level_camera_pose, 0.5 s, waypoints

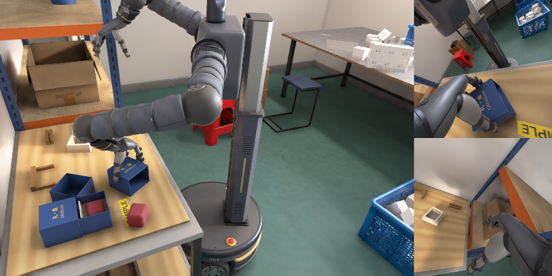R -349 363 1139, 0 100 0, -100 0 1, 96, tips 15 -12 123, 21 106 124, 4 106 125, -13 107 122, -28 104 102. L -225 603 748, 0 100 0, -51 0 -86, 92, tips 15 7 124, 24 -102 125, 7 -98 126, -10 -40 66, -21 -39 59. Base. Camera 676, 2 54 84, 100 -4 0
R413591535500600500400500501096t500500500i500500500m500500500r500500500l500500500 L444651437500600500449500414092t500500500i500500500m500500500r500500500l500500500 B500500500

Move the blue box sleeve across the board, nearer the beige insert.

L443642437500600500449500414071t500486502i499508502m500505500r500500494l501499495
